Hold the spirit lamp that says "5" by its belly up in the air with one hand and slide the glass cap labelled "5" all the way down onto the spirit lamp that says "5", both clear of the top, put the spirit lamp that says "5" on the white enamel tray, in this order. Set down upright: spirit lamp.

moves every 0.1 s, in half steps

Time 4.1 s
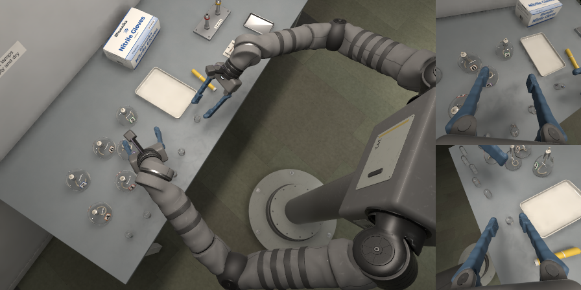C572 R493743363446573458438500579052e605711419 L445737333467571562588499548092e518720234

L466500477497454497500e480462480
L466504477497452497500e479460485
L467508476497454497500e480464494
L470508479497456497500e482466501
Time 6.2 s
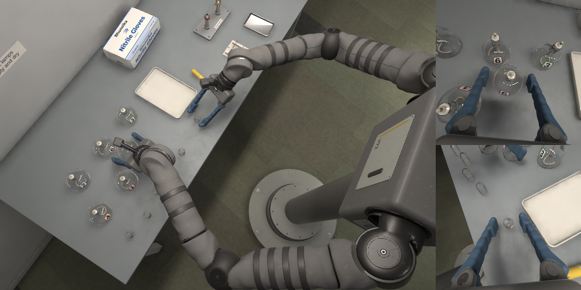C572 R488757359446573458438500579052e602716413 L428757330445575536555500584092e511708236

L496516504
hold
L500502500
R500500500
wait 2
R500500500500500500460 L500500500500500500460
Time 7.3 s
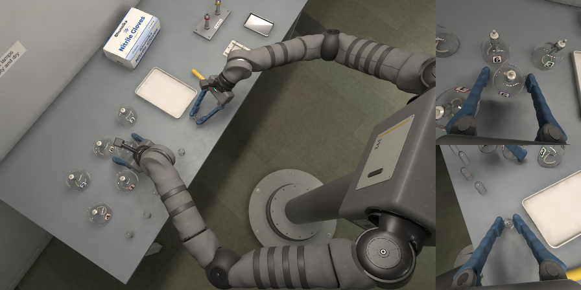C572 R488757359446573458438499579023e602717413 L428758330444575537555500584079e511709237

L500500500500500500460
L500498500500500500490
R500498500 L500496500500500500490
R500492500 L500488500500500500490
R500478500 L500468500
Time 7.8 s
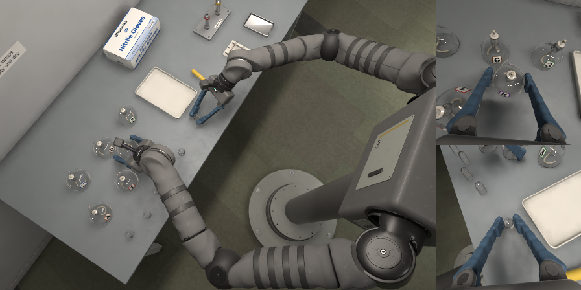C572 R488757359446573458438499579023e602717413 L428758330444575536554500584073e511709237

R500460500 L501444504500502500500
R497432503 L509416514500508500500
R494408503 L519396532500514500500
R489392509499498499500 L536402558499524499500
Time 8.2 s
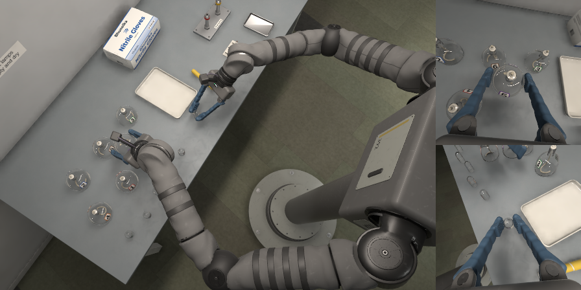C572 R488747360446573459438499579023e600712415 L429745332445574539558500582073e509703236

R483388514499496499500 L548420579499534499500
R472390523499494499500 L557450596500542500500
R462394530500492500500e459436496 L561472603500546500500
R448404538500490500500 L564488606501546499500
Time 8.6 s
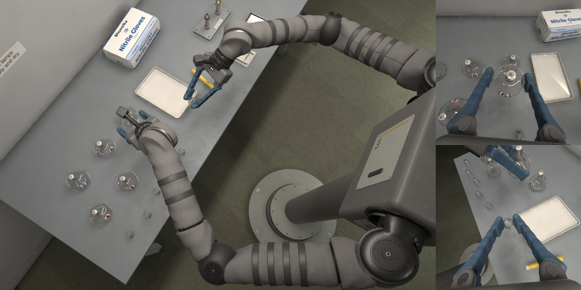C572 R483728363448573457436500577023e595700416 L438734347455575549574500567073e506698242

R437416547499490501500 L565494607501548499500
R427432554499488501500 L567496606501548499500
R424444557499488501500 L564496603501546501500
R428456553501488501500 L558496595501542501500
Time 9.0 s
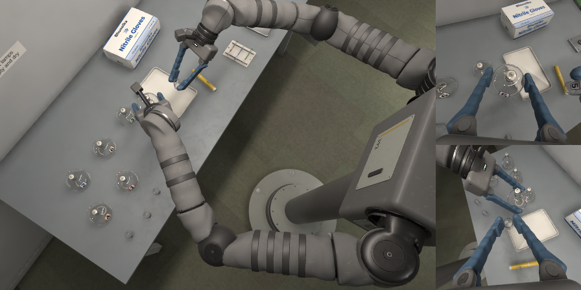C572 R472715372451573452430501572023e584688411 L450734366472575560590500543073e506697253

R439466544501492501500 L551498582501536501500
R458478531501494501500 L538496561500528500500
R473486521 L528498542500520500500
R484492513 L516498524
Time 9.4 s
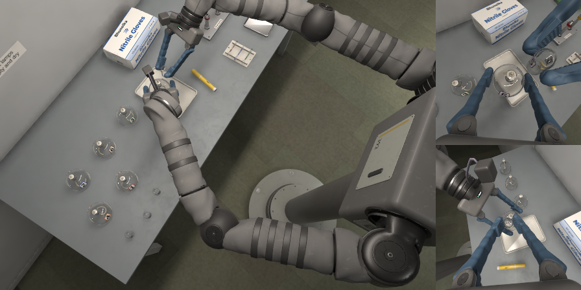C572 R464710379453572449427501568023e576677402 L458733378483575564597500525073e507696262

R492496506 L509500514
L501500504500502500500
R499500501
hold
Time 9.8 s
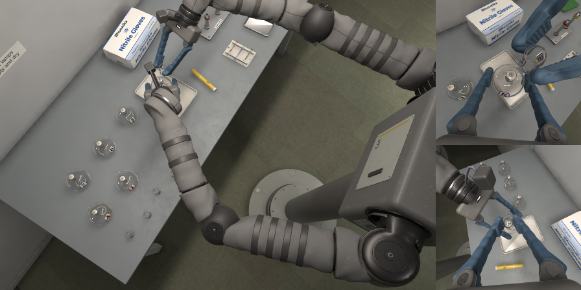C572 R462709379453573449427500568023e574676400 L459733379485575565597500523073e507695264

hold
hold
R497500497
R493502493
R486508486
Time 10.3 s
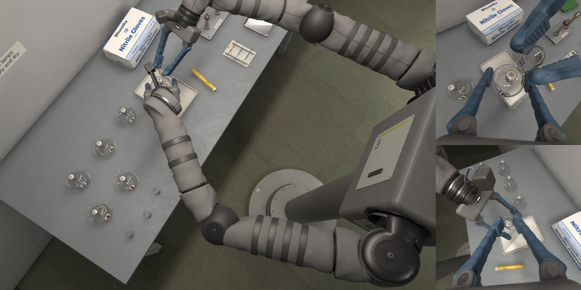C572 R462709379453572449427500568023e574676400 L459733379485575565597500523073e507695263

R480516477
R483524480
R489526489
R496526499
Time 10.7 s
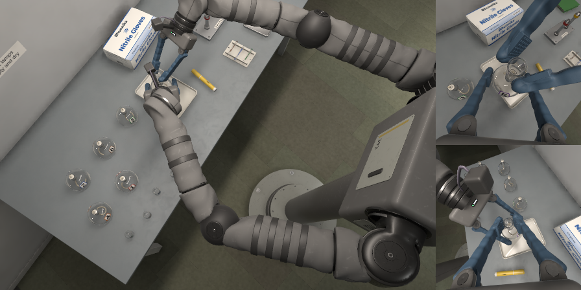C572 R459713376453573449427500568023e571676395 L459733379485575565597500523073e507695263

R499522501
R500520500
R500520500
R500524500
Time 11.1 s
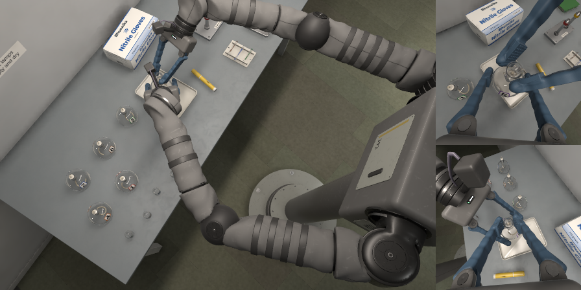C572 R459717376453572449427500568023e571678395 L459733379485575565597500523073e507696264

R500526500
R500518500
R500512500
hold
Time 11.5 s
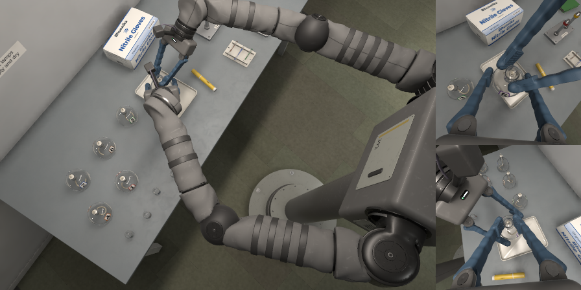C572 R459720376453572450427500568023e571679395 L459733379485575564597500523073e507695263

hold
hold
R501502501500500500514
hold
hold
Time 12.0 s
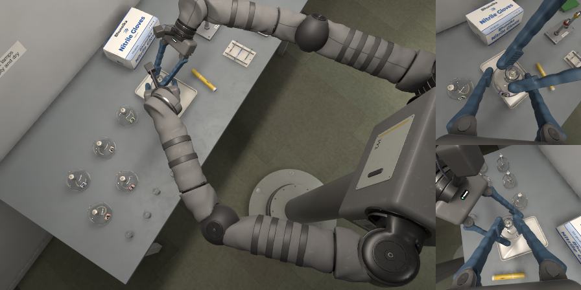C572 R459720376453573450427500568030e572680395 L459733379485575565597500523073e507696264

R500502500
hold
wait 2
R501496501
R507490507
